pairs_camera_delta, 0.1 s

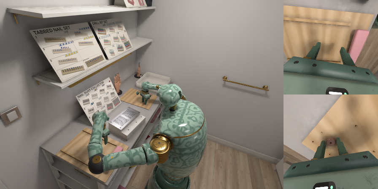R 26 85 1599, -7 83 55, -57 -48 66, 36. L -280 320 1056, -7 83 55, 83 35 -42, 64. Base. Camera 971, 7 -83 -55

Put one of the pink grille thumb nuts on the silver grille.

R: position x=-1 y=+1 z=+1 rotation rx=+0.1 ry=-0.1 rz=+0.0 | L: position x=+0 y=+0 z=+0 | base forward=+0 left=+0 turn_left=+0.0
